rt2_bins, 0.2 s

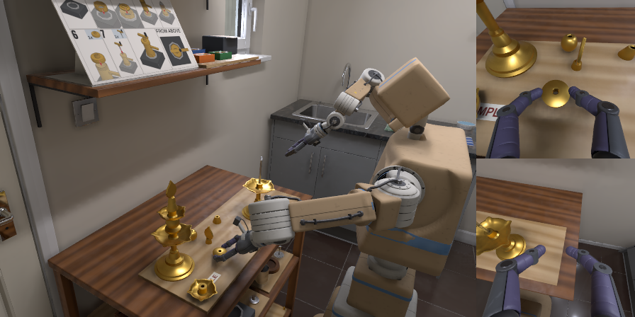R 468 -199 1028, 70 13 -71, 18 -98 0, 33, tips 0 -25 146, 0 24 146. L 485 301 834, 78 10 -62, 13 -99 0, 41, tips 0 29 146, 0 -28 146. Base. Camera 26 1028 1550, 45 -80 -40, -86 -51 4

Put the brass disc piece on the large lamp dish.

0 128 128 128 128 128 128 189 128 128 128 128 128 128 127 123 151 128 128 124 201 128 128 128 128 128 128 128 128 128
